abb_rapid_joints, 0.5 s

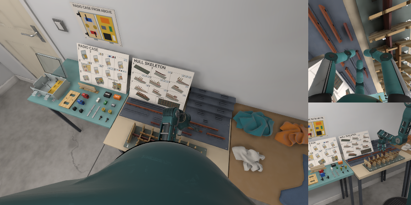R joints 3 5 92 -35 -75 -122, 442 -85 900, -2 -3 -100, -51 86 -1, 26, tips 0 -22 152, 18 10 153, -18 11 153. Torso joints 835. Base. Camera 99 11 1716, 52 9 -85, 16 -99 0
MoveAbsJ [3.1,5.0,92.0,-34.9,-75.2,-122.1], vmax, fine, tool0;
g_MoveTo 26.1;
Set_thumb [0.0,-21.8,152.2];
Set_index [18.1,10.5,152.6];
Set_middle [-18.5,10.7,153.0];
Set_torso [835.4];
Set_base [0.0,0.0,0.0];

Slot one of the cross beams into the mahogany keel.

MoveAbsJ [12.3,17.0,66.1,-40.2,-82.4,-88.6], vmax, fine, tool0;
Set_thumb [0.0,-21.6,152.2];
Set_index [18.0,11.0,152.6];
Set_middle [-18.6,10.7,152.9];
Set_base [-0.1,0.0,0.0];
